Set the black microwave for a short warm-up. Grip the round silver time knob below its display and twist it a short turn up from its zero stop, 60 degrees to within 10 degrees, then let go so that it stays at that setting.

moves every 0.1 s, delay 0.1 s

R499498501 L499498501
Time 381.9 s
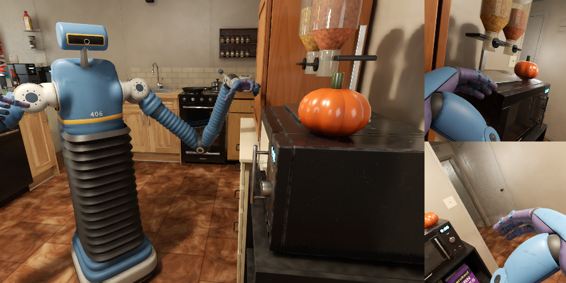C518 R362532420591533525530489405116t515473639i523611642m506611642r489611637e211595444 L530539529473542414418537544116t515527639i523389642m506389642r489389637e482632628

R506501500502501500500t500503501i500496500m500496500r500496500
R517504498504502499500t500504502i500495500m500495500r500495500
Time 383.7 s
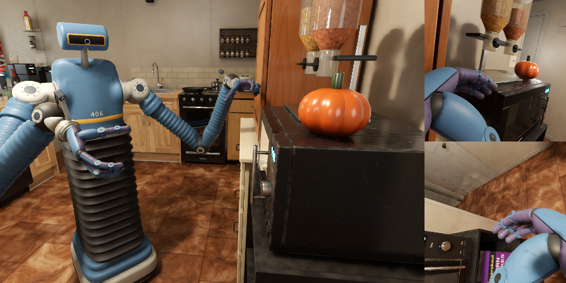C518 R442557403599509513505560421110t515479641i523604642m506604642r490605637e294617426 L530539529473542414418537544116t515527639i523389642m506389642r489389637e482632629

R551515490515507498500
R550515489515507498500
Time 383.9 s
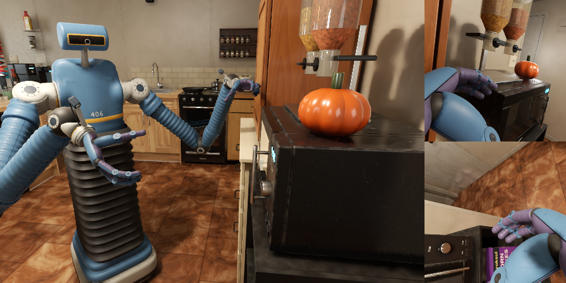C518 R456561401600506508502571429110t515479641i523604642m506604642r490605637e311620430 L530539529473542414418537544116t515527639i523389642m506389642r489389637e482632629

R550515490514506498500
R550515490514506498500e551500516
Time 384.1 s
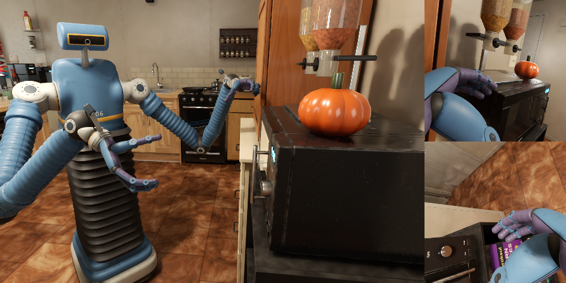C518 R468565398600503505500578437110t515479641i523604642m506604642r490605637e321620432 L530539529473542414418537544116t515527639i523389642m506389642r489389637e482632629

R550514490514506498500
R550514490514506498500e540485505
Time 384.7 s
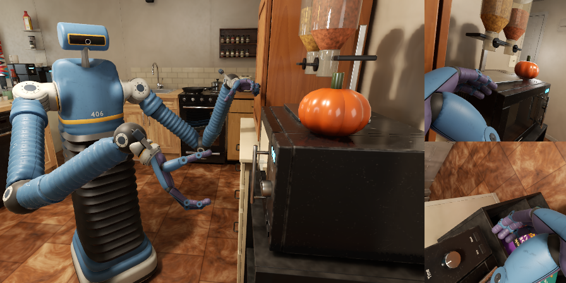C518 R499574392600500494497592462110t515479641i523604642m506604642r490605637e341610432 L530539529473542414418537544116t515527639i523389642m506389642r489389637e482632629

R533507492509504499500e521465491
R524505494507502500500e517471493 L498498501
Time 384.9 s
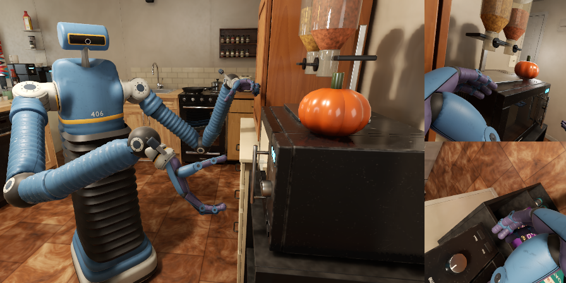C518 R509577390600500490497595470110t515479641i523604642m506604642r490605637e347598429 L530539529473542414418537544116t515527639i523389642m506389642r489389637e482632629

R515503495505501500500e512479495
R505500497502501500500e506489498
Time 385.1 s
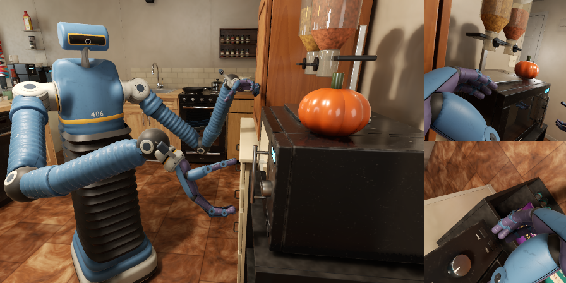C518 R513578389599500489497596474110t515479641i523604642m506604642r490605637e349594428 L530539529473542414418537544116t515527639i523389642m506389642r489389637e482632629

R499498499
hold
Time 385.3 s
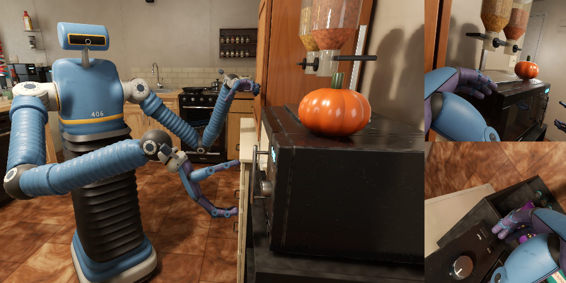C518 R514578389599500489497597474110t515479641i523604642m506604642r490605637e349593427 L530539529473542414418537544116t515527639i523389642m506389642r489389637e482632629

hold
hold
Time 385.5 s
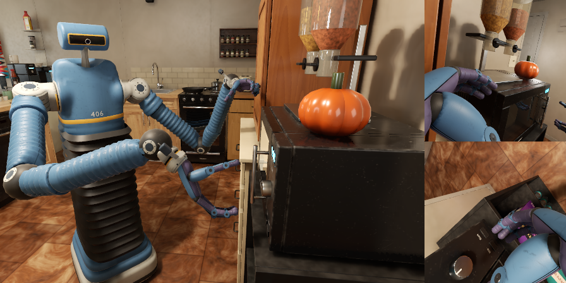C518 R513578389599500489497597474110t515479641i523604642m506604642r490605637e349593427 L530539530473542414418537544116t515527639i523389642m506389642r489389637e482632629

hold
R498497500
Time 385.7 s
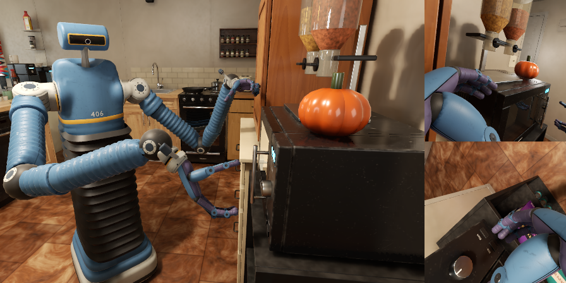C518 R513578389599500489497597474110t515479641i523604642m506604642r490605637e349593427 L530539530473542414418537544116t515527639i523389642m506389642r489389637e482632629

R497496500
R497496500
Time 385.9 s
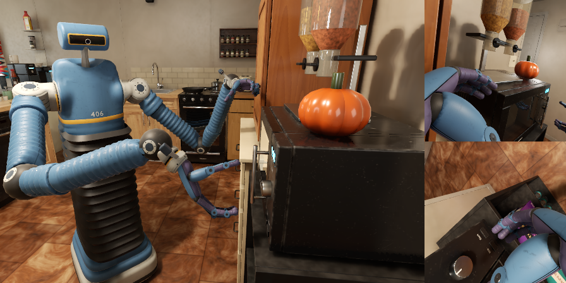C518 R513578389599500489497597474110t515479641i523604642m506604642r490605637e349593427 L530539529473542414418537544116t515527639i523389642m506389642r489389637e482632629

hold
hold
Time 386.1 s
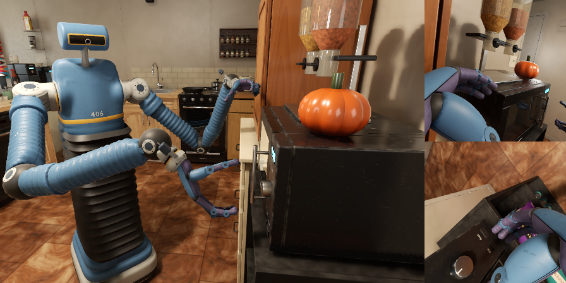C518 R513577389599500489497597474110t515479641i523604642m506604642r490605637e349593427 L530539529473542414418537544116t515527639i523389642m506389642r489389637e482632629

R509498499t500502500m500499500r500499500e510489500
R519497497t500505500i500496500m500495500r500495500e517478499
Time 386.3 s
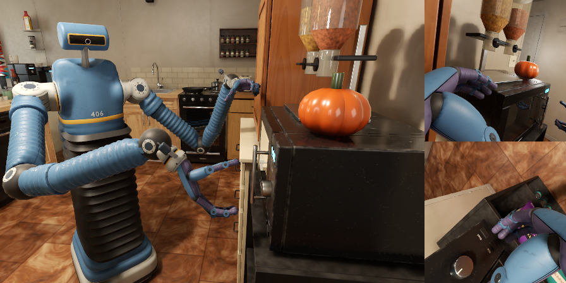C518 R515578389599500489497597474109t515480641i523604642m506604642r490605637e350591427 L530539529473542414418537544116t515527639i523389642m506389642r489389637e482632629

R526496496t500508500i500492500m500492500r500492500e525477505
R527497495t500507503i500490500m500490500r500490500
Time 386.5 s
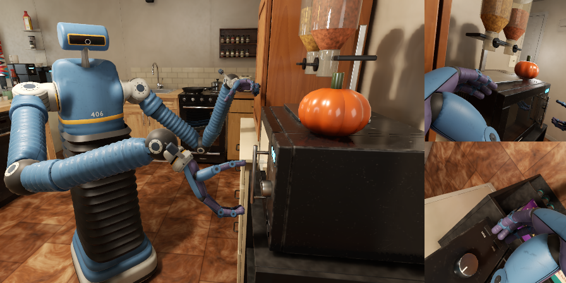C518 R520577388599500489497597474100t515484641i523600642m506599642r490600637e354586427 L530539529473542414418537544116t515527639i523389642m506389642r489389637e482632629

R525497497t500510500i500490500m500490500r500490500
R520497497t500511500i500490500m500490500r500490500
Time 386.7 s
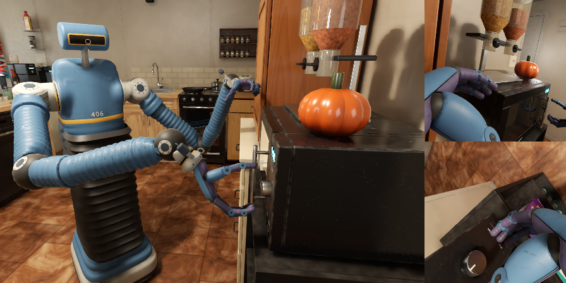C518 R526577387599500489497597474088t515490644i523593642m506592642r490593637e360583429 L530539529473542414418537544116t515527639i523389642m506389642r489389637e482632629

R514498498t500510499i500490500m500490500r500490500
R509497499i500490500m500489500r500489500
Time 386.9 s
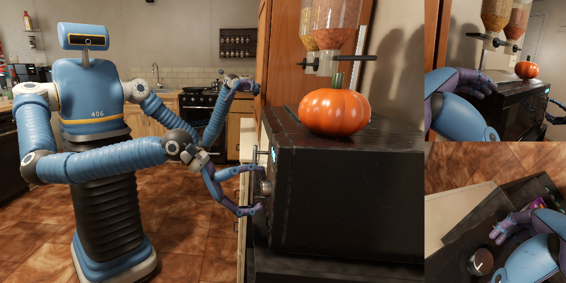C518 R530577386599500489497597474075t515495645i523586642m506585642r490586637e364581431 L530539529473542414418537544116t515527639i523389642m506389642r489389637e482632629

R503498499t500505498i500490500m500489500r500489500
Rt500505499i500490500m500489500r500490500
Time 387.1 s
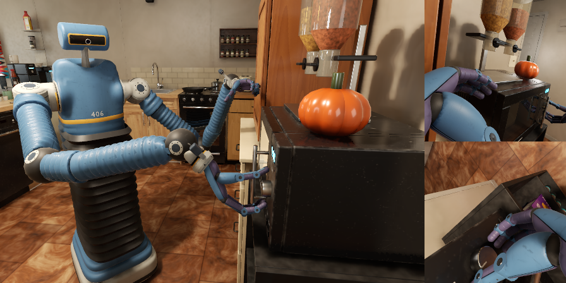C518 R531577386599500489497597474065t515498643i523579642m506578642r490579637e365580432 L530539529473542414418537544116t515527639i523389642m506389642r489389637e482632629

Rt500506501i500489500m500490500r500490500
Rt500508501i500489500m500490500r500490500
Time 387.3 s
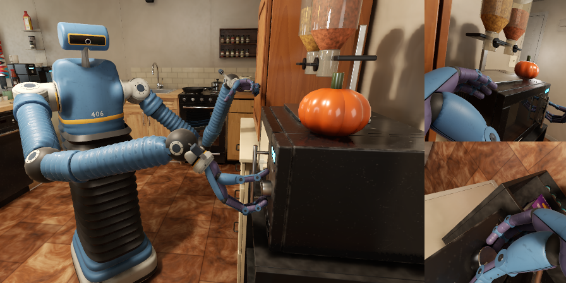C518 R531577386599500489497597474055t515501643i523572642m506571642r490572637e365580432 L530539530473542414418537544116t515527639i523389642m506389642r489389637e482632629

Rt500510501i500495500m500495500r500495500
R499498501t500510501i500495500m501500500r500495500
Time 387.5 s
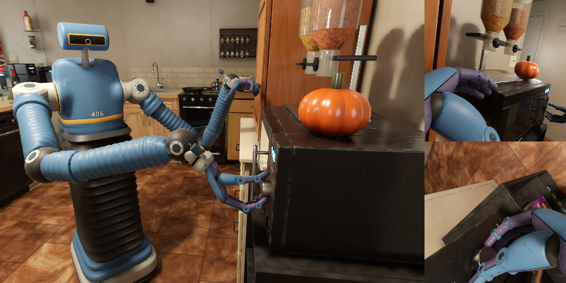C518 R531577386599500489497597474044t515508644i523567643m506567642r490567637e365580432 L530539530473542414418537544116t515527639i523389642m506389642r489389637e482632629

R499497501501500499500t500511501i500499500m500501500
Rt500502500i500496499m500497499r500496500
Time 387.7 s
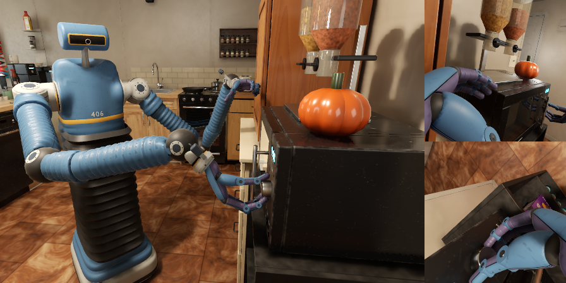C518 R531577386599500489497597474041t515511644i523567643m506568642r490565637e365580432 L530539530473542414418537544116t515527639i523389642m506389642r489389637e482632629

R499498500500500500500t500509501i499491497m500493498r500496500
Rt501517501i498487495m500491497
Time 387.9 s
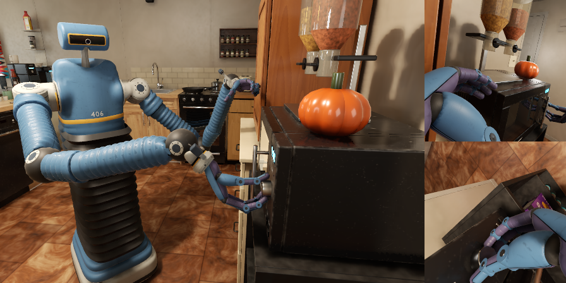C518 R531577386599500489497597475040t515511644i523566642m506567642r490562637e365581432 L530539529473542414418537544116t515527639i523389642m506389642r489389637e482632629

Rt501520502i498487496
Rt501521501i498486496m500491497r500499500
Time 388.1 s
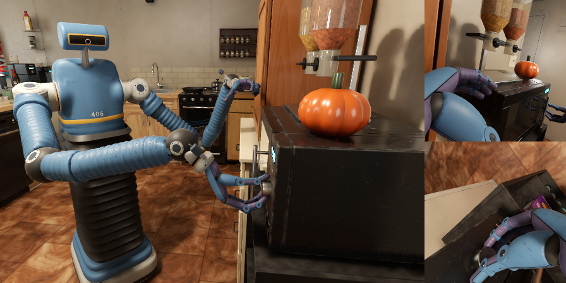C518 R531577386599500489497597475038t515512644i523565642m506566642r490560637e365580432 L530539529473542414418537544116t515527639i523389642m506389642r489389637e482632629

Rr500498500
R499498500505500499500
